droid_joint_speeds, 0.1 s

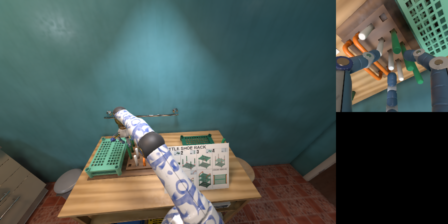R joints -37 57 -1 43 1 77 10, 576 376 217, 4 2 -100, 90 43 4, 45, tips 0 -31 147, 26 15 146, -26 15 146. Torso joints 583. Base. Camera 28 145 826, 83 -7 -56, -8 -100 0

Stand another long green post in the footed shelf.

[-0.07, 0.07, 0.00, -0.04, -0.04, -0.07, -0.03, 0.68, 0.000, 0.000, 0.000, 0.000, 0.000, 0.000, 0.000, 0.000, 0.000, 0.000, 0.000, 0.000, 0.00]
